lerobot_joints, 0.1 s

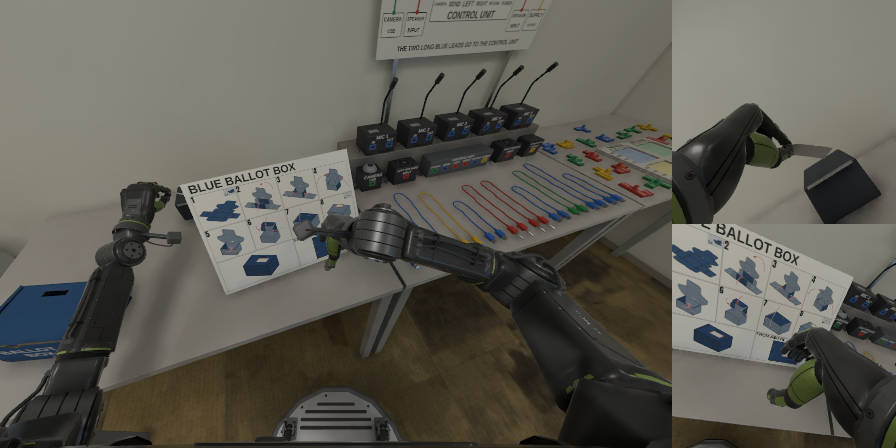R joints 59 23 -64 127 34 -94 80, 414 23 158, 2 28 -96, 99 12 6, 60, tips 15 9 124, 21 84 125, 4 84 125, -12 85 122, -27 87 109. L joints 13 38 7 84 57 -3 -22, 620 493 166, 87 13 -47, -46 -5 -88, 0, tips 15 -39 125, 17 -50 125, 6 -44 64, -10 -42 57, -22 -41 52. Torso joints 361. Base. Head 0 46. Camera 103 2 571, 69 0 -72, 0 -100 0
{"right_j1.pos": 59.2, "right_j2.pos": 23.3, "right_j3.pos": -64.3, "right_j4.pos": 126.6, "right_j5.pos": 33.8, "right_j6.pos": -94.3, "right_j7.pos": 80.4, "right_grip.pos": 63, "right_thumb_x.pos": 14.9, "right_thumb_y.pos": 8.9, "right_thumb_z.pos": 124.1, "right_index_x.pos": 20.7, "right_index_y.pos": 84.1, "right_index_z.pos": 125.2, "right_middle_x.pos": 3.9, "right_middle_y.pos": 84.1, "right_middle_z.pos": 125.2, "right_ring_x.pos": -12.3, "right_ring_y.pos": 84.6, "right_ring_z.pos": 121.6, "right_little_x.pos": -27.4, "right_little_y.pos": 86.9, "right_little_z.pos": 109.4, "left_j1.pos": 12.5, "left_j2.pos": 37.9, "left_j3.pos": 7.1, "left_j4.pos": 84.3, "left_j5.pos": 57.0, "left_j6.pos": -3.2, "left_j7.pos": -22.1, "left_grip.pos": 0, "left_thumb_x.pos": 14.5, "left_thumb_y.pos": -39.3, "left_thumb_z.pos": 124.5, "left_index_x.pos": 16.8, "left_index_y.pos": -50.1, "left_index_z.pos": 125.3, "left_middle_x.pos": 6.3, "left_middle_y.pos": -44.4, "left_middle_z.pos": 64.5, "left_ring_x.pos": -9.8, "left_ring_y.pos": -42.2, "left_ring_z.pos": 57.4, "left_little_x.pos": -21.8, "left_little_y.pos": -41.0, "left_little_z.pos": 52.3, "t1.pos": 361.1, "forward.pos": 0.0, "left.pos": 0.0, "turn_left.pos": 0.0, "pan.pos": -0.1, "tilt.pos": 46.0}

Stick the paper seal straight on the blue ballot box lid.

{"right_j1.pos": 59.2, "right_j2.pos": 23.3, "right_j3.pos": -64.3, "right_j4.pos": 126.6, "right_j5.pos": 33.8, "right_j6.pos": -94.3, "right_j7.pos": 80.4, "right_grip.pos": 63, "right_thumb_x.pos": 15.0, "right_thumb_y.pos": 8.2, "right_thumb_z.pos": 124.1, "right_index_x.pos": 20.6, "right_index_y.pos": 84.3, "right_index_z.pos": 125.2, "right_middle_x.pos": 3.7, "right_middle_y.pos": 84.4, "right_middle_z.pos": 125.1, "right_ring_x.pos": -12.3, "right_ring_y.pos": 84.8, "right_ring_z.pos": 121.6, "right_little_x.pos": -27.3, "right_little_y.pos": 86.8, "right_little_z.pos": 109.4, "left_j1.pos": 6.0, "left_j2.pos": 38.8, "left_j3.pos": 14.9, "left_j4.pos": 94.1, "left_j5.pos": 56.5, "left_j6.pos": -13.4, "left_j7.pos": -19.5, "left_grip.pos": 0, "left_thumb_x.pos": 17.5, "left_thumb_y.pos": -49.2, "left_thumb_z.pos": 121.5, "left_index_x.pos": 17.4, "left_index_y.pos": -43.9, "left_index_z.pos": 123.3, "left_middle_x.pos": 6.3, "left_middle_y.pos": -44.4, "left_middle_z.pos": 63.5, "left_ring_x.pos": -9.8, "left_ring_y.pos": -43.0, "left_ring_z.pos": 56.5, "left_little_x.pos": -21.8, "left_little_y.pos": -42.0, "left_little_z.pos": 51.3, "t1.pos": 361.2, "forward.pos": 0.0, "left.pos": 0.0, "turn_left.pos": 0.0, "pan.pos": -0.2, "tilt.pos": 46.0}
